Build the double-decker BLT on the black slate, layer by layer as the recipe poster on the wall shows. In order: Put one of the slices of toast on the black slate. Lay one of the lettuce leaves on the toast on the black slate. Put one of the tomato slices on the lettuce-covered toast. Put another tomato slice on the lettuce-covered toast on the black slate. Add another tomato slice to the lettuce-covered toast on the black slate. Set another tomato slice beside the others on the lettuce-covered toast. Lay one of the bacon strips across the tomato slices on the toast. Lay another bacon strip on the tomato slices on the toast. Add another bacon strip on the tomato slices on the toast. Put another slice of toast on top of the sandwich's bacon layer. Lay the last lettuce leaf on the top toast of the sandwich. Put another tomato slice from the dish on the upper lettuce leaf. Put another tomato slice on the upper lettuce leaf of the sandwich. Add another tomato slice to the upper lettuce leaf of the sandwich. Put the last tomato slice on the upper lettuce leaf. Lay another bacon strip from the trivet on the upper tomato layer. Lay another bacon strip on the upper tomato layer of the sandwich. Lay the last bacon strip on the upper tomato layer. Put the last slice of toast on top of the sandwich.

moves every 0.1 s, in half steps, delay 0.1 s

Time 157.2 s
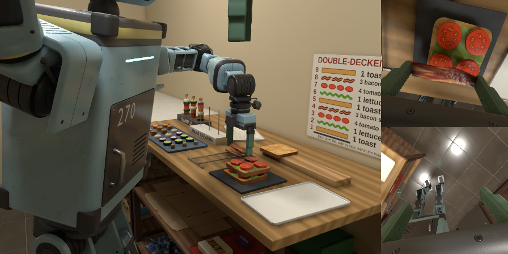C515 R518498371500600500476500403110e450451337 L542587513500600501545500410101e509514582

L501520483
hold
hold
L500500500
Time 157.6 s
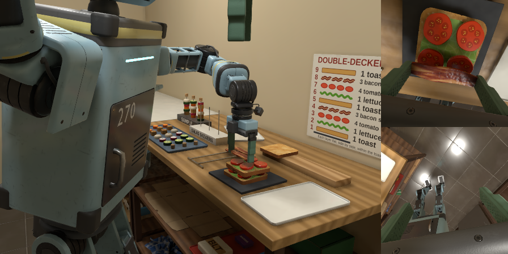C515 R518498372500600500476500403110e450451337 L543591509500600500544500410101e514515578

L502502499
L502512499
L500522500
L500526500
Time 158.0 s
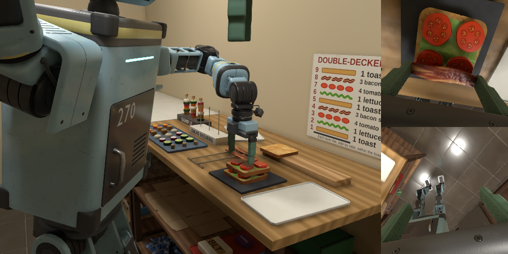C515 R518498372500600500476500403110e450451337 L543593509500600500544500410101e514515578

L500524500
L500518500
L500510500500500500509
L500504500
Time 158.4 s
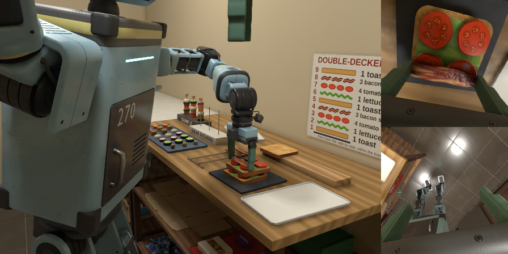C515 R518498372500600500476500403110e450451337 L543597509500600500544500410101e515517577

hold
hold
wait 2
L501474502
L501448510
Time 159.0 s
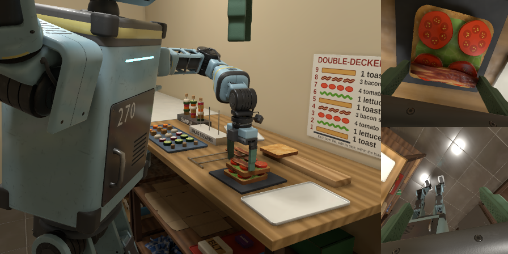C515 R518498372500600500476500403110e450451337 L543598509500600500544500410110e516517577

L501446544
L501460581
L503478601
L505494605
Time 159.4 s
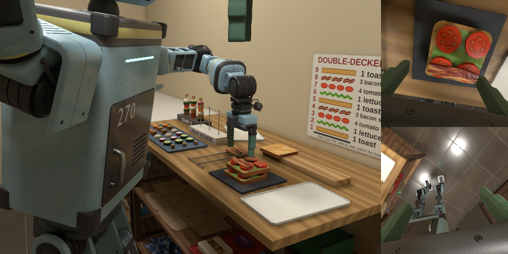C515 R518498371500600500476500403110e450451337 L543587521500600500544500410110e500515587

L503506606502498499500
L503514606
L505520605
L506526603
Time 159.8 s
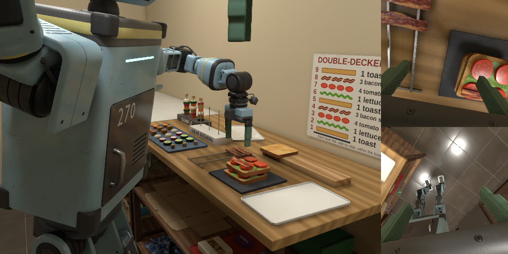C515 R518498372500600500476500403110e450451337 L544588545500600500545500411110e484516593

L505536599
Re502500499 L504546589e470508505
L503550564
L502544535500498500500
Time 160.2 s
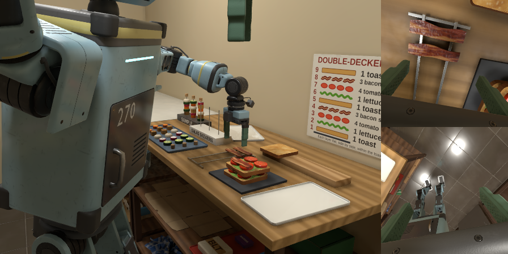C515 R518498372500600500476500403110e450451337 L545597565500600500545500411110e478517594

L498528513
L501508502
hold
L500500500
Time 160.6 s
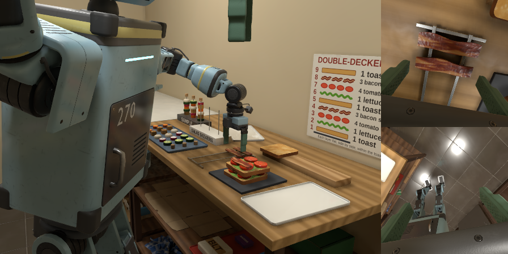C515 R518498372500600500476500403110e450451337 L545602568500600500545500411110e478517594

L500502500
L499510498
L499518498500502500500
L498522501
L500522500
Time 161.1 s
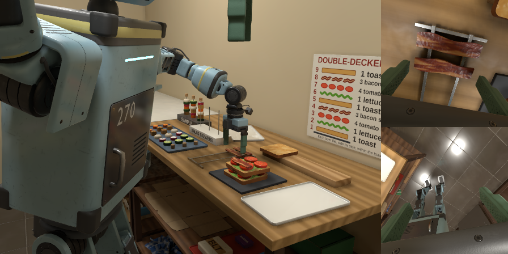C515 R518498372500600500476500403110e450451337 L545605568500600500545500410110e480517594

L500520500
L500518500
L500512500
hold
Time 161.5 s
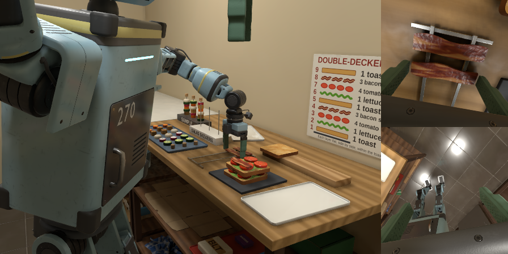C515 R518498372500600500476500403110e450451337 L545609568500600500544500410110e482517594

hold
L500500500500500500490
hold
hold
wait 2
